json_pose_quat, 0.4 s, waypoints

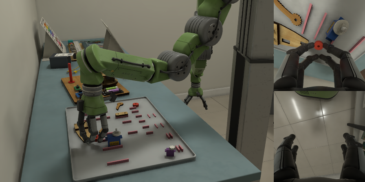R 71 -457 520, 0 0 -100, 99 13 0, 126, tips 18 -74 147, 18 74 147, -18 74 147, -18 -74 147. L 523 518 859, 7 7 -99, -69 72 0, 19, tips 18 15 146, 18 -20 147, -18 -8 144, -18 7 144. Base. Camera 314 1283 1314, 8 -93 -36, -100 -7 -3
{"right": {"position": [0.071, -0.457, 0.520], "rotation": [0.000, -0.659, -0.752, 0.000], "gripper": 0.126, "thumb": [0.018, -0.074, 0.147], "index": [0.018, 0.074, 0.147], "middle": [-0.018, 0.074, 0.147], "ring": [-0.018, -0.074, 0.147]}, "left": {"position": [0.523, 0.518, 0.859], "rotation": [0.048, -0.374, 0.926, 0.020], "gripper": 0.019, "thumb": [0.018, 0.015, 0.146], "index": [0.018, -0.020, 0.147], "middle": [-0.018, -0.008, 0.144], "ring": [-0.018, 0.007, 0.144]}, "base": [0.000, 0.000, 0.000]}

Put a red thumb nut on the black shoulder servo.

{"right": {"position": [0.071, -0.458, 0.520], "rotation": [0.001, -0.659, -0.752, -0.001]}, "left": {"position": [0.524, 0.518, 0.897], "rotation": [0.047, -0.373, 0.926, 0.020], "gripper": 0.004, "thumb": [0.018, 0.009, 0.144], "index": [0.018, -0.012, 0.145], "middle": [-0.018, -0.009, 0.145], "ring": [-0.018, 0.008, 0.144]}}
